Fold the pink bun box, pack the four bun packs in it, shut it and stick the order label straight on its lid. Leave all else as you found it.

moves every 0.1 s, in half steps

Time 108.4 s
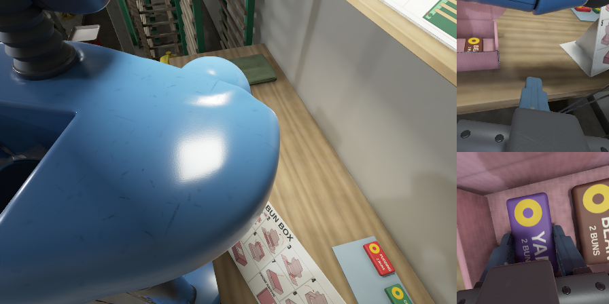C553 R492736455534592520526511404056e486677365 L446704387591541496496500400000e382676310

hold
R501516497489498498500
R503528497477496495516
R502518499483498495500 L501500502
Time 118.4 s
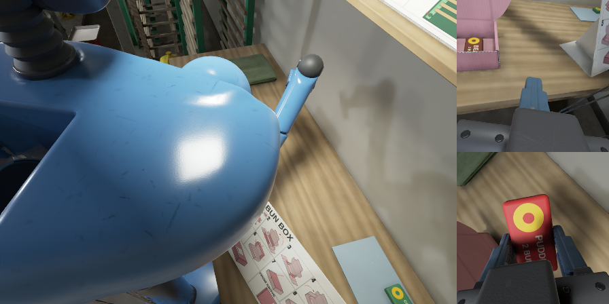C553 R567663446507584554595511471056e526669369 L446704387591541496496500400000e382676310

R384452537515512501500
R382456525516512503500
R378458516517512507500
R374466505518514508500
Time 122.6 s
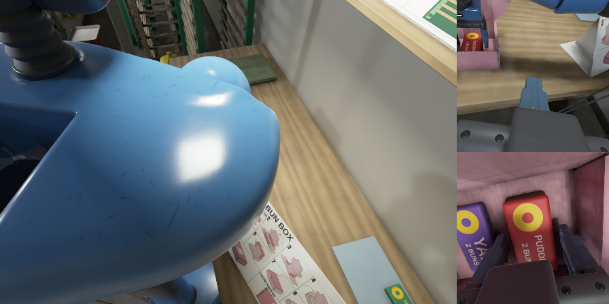C553 R498735433513599504527500404072e492682351 L446704387591541496496500400000e382676310

R500468500504500501500
R497440499510500503500
R497430499512500504500
R498426501515500499506
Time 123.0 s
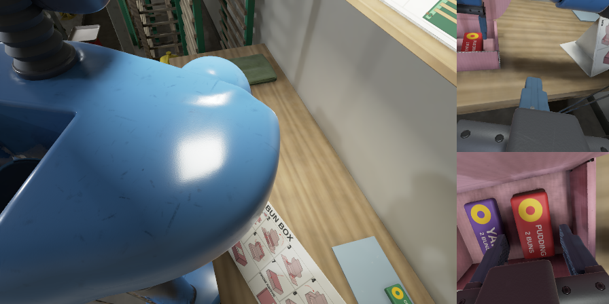C553 R497724433511599510527507404072e493683348 L446704387591541496496500400000e382676310

R499410504519504481500
R503390508524506461500
R509378501529508456500
R515372488533510461500
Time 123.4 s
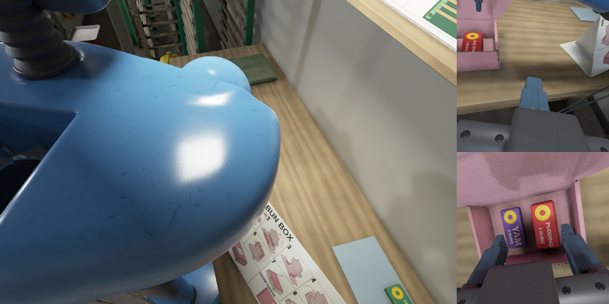C553 R498701433534590527526518405078e490683347 L446704387591541496496500400000e382676310

R527370475532512465500
R542374464532514470500
R562382459528516473500
R578392457522520473500
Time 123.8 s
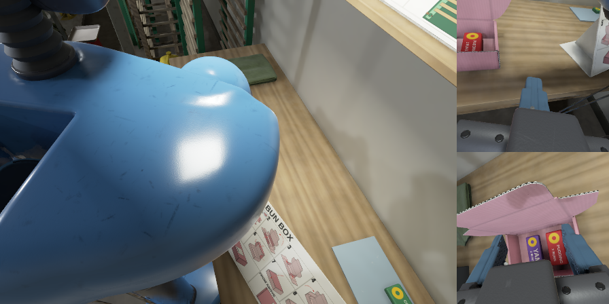C553 R507673426556572542523535409078e489684343 L446704387591540496496500400000e382676310

R599412469515528476500
R620432485505536479500
R630458502494540483500
R634482513487540488500
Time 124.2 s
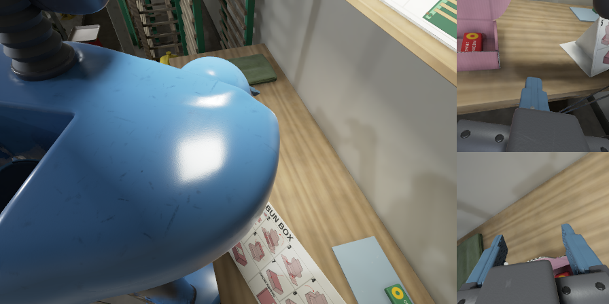C553 R532658422575560528506537407078e492682351 L446704387591540496496500400000e382676310

R637496515485538493500
R637502508482536498500
R635508496481534500500
R634512484484532504500
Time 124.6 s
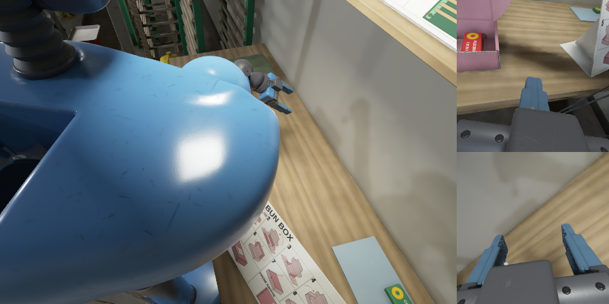C553 R561659424580560499480524405078e501676366 L446704387591541496496500400000e382676310

R632516470485532505500
R627522457484532510500
R621528442485530512500
R615532429488530513500
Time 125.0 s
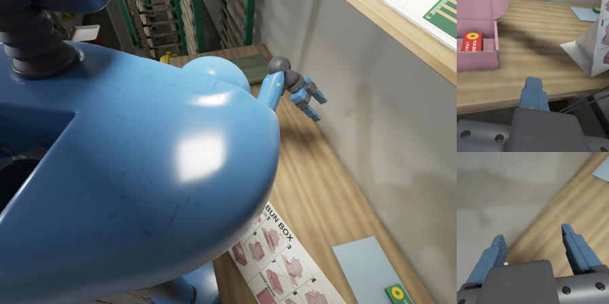C553 R589664414572564473456511411078e516671372 L446704387591541496496500400000e382676310

R604536416490530514500
R593540405490528514500
R580546397493528515500
R569550390495530517500
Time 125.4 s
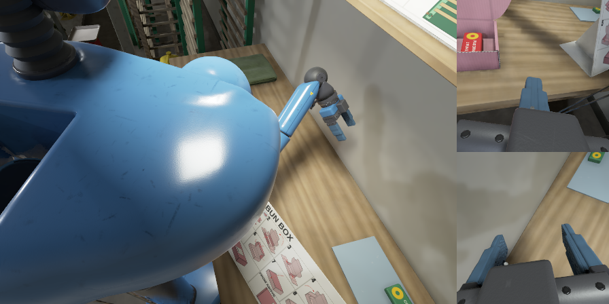C553 R610673394556569454437499423078e529668368 L446704387591541496496500400000e382676310

R559554385497528516500
R547556383497528516500
R538558380499528515500
R533556378501528515500
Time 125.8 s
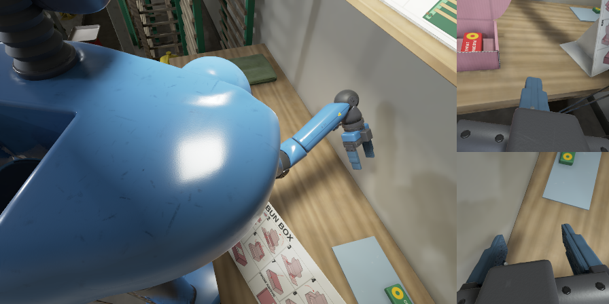C553 R621685368535574442422489439078e538667359 L446704387591541496496500400000e382676310

R526556378503526514500
R523554379504526511500
R520554378506526511500
R522550377507526508500
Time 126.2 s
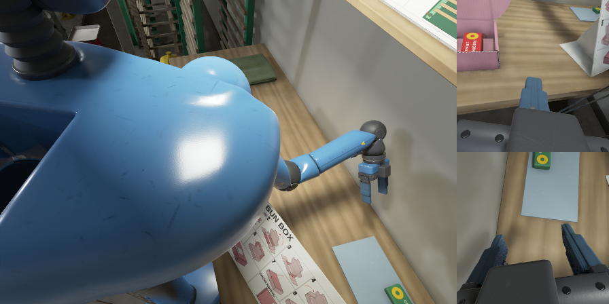C553 R626698341515578439412483456078e544667348 L446704387591541496496500400000e382676310

R524548379508524506500
R524548379511520502500
R524546379512518498500
R526546378511514496500
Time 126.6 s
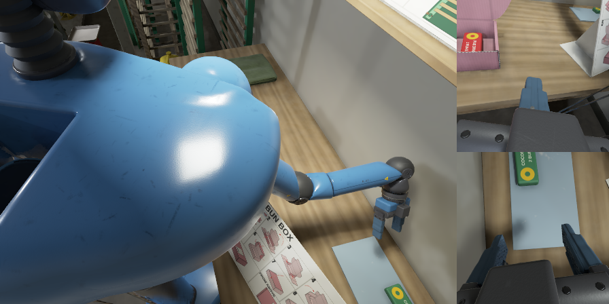C553 R632709313503583444406483470078e550664336 L446704387591541496496500400000e382676310

R526546378512510492500
R526548378512506487500
R530550381513502483500
R529548385512498479500
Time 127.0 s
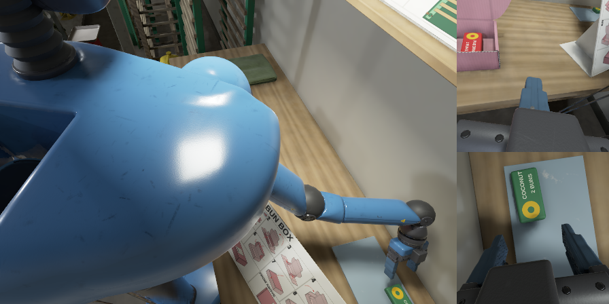C553 R637720286507587452403494475078e554661322 L446704387591541496496500400000e382676310

R522540403510496480500
R518528426506494481500
R511514460502496487500
hold
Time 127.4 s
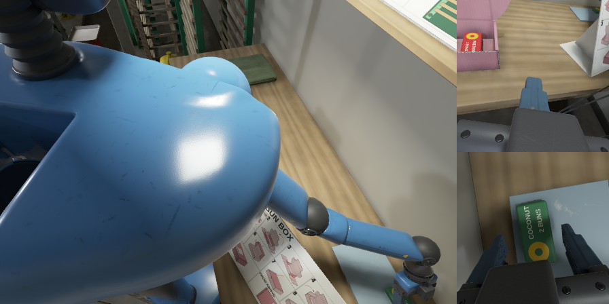C553 R641727269518588457404507473078e554660313 L446704387591541496496500400000e382676310

hold
hold
hold
hold
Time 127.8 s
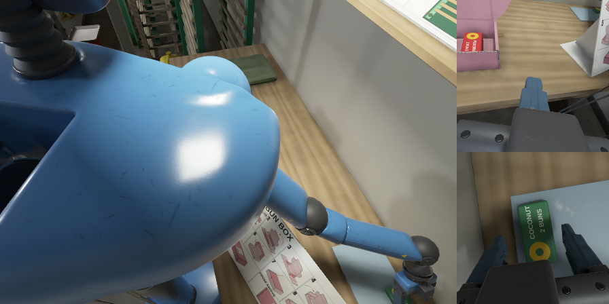C553 R641727269520588457404508472078e553660314 L446704387591541496496500400000e382676310

R503500501
hold
hold
hold
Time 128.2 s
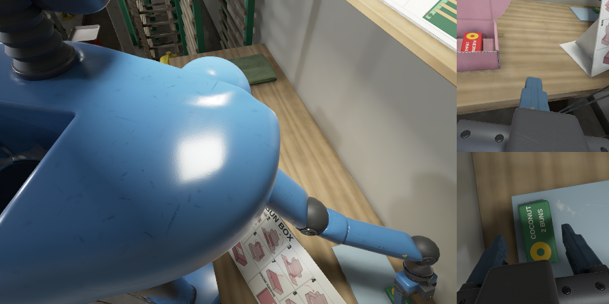C553 R642727269520588457404508472078e554660314 L446704387591541496496500400000e382676310

R501526497
R501552497497500499500
R501552497
R503538501498500501471
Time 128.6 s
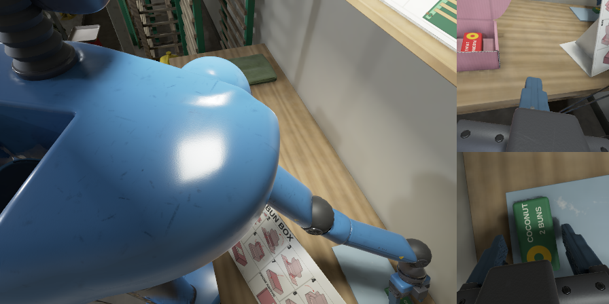C553 R642736269520587455404508472078e557657313 L446704387591541496496500400000e382676310

R500520500
hold
hold
hold
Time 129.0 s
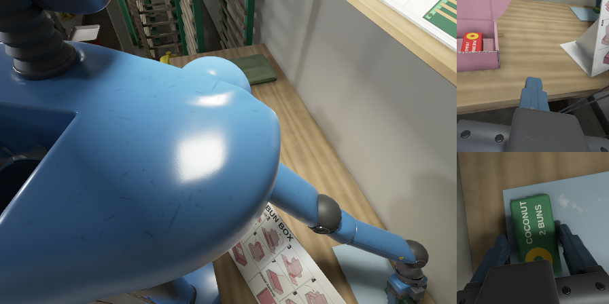C553 R642738269520587455404507472064e560654313 L446704387591541496496500400000e382676310

R500500500
hold
hold
R500498500
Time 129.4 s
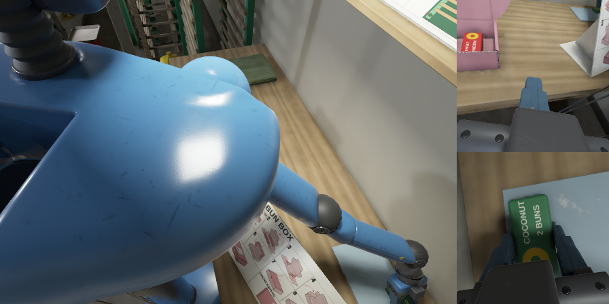C553 R642738269520587455404507472056e560654313 L446704387591541496496500400000e382676310

R500486500500498500490
R500470500
R500452500
R496436508
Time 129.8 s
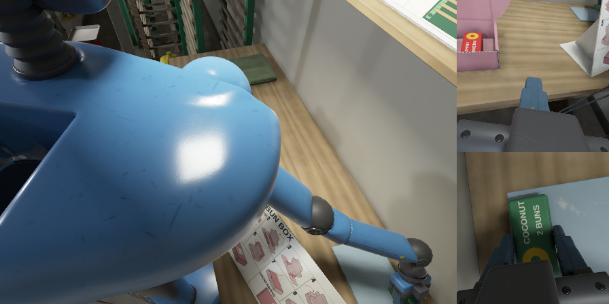C553 R642734269520587455404507471056e556658313 L446704387591541496496500400000e382676310

R488434549495504510500
R480440592490506520500
R477440614488504521500
R475442619490502519500
